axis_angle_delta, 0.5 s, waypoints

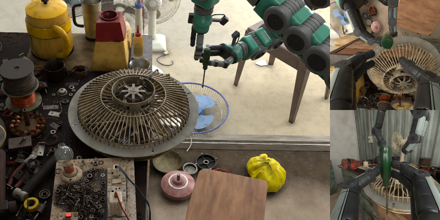R 733 -88 199, 49 85 18, 86 -50 4, 17, tips 0 -16 145, 12 18 146, -12 18 146. L 772 -72 247, 9 -4 -100, -34 94 -7, 47, tips 0 37 146, 12 -28 147, -12 -28 147. Camera 435 1195 1163, 24 -70 -67, -94 -35 3

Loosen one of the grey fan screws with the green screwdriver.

right position: 0.0 0.1 0.0; gripper: 0.2; thumb: 0.0 1.7 -0.7; index: 0.0 -1.2 -0.4; middle: 0.0 -1.4 -0.6
left position: -3.4 -1.0 -0.7; rotation: 0.39 0.91 -0.17 3.1; gripper: 3.0; thumb: 0.0 -1.3 -0.2; index: 0.0 0.7 -0.1; middle: 0.0 0.7 -0.1
